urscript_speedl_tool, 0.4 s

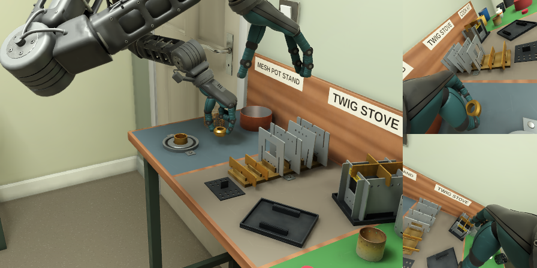R 135 247 825, 0 100 0, 98 0 22, 96, tips 15 -12 123, 21 106 124, 4 106 125, -13 107 122. L 58 517 1158, 0 100 1, -93 0 36, 20, tips 15 -21 124, 16 -69 125, 6 -43 65, -10 -41 58. Base. Camera 571, 0 42 91, 100 0 0

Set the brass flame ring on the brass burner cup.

speedl(in_tool([0.000, 0.000, 0.000, 0.00, 0.00, 0.00]), a=5) # right
rq_move(0) # right
set_thumb([0.000, 0.000, 0.000]) # right
set_index([0.000, 0.000, 0.000]) # right
set_middle([0.000, 0.000, 0.000]) # right
set_ring([0.000, 0.000, 0.000]) # right
speedl(in_tool([0.064, 0.180, -0.023, 0.00, 0.01, 0.35]), a=5) # left
rq_move(242) # left
set_thumb([0.000, 0.000, 0.000]) # left
set_index([0.000, 0.000, 0.000]) # left
set_middle([0.000, -0.001, -0.003]) # left
set_ring([0.000, -0.002, -0.004]) # left
set_base([0.000, 0.000, 0.000])
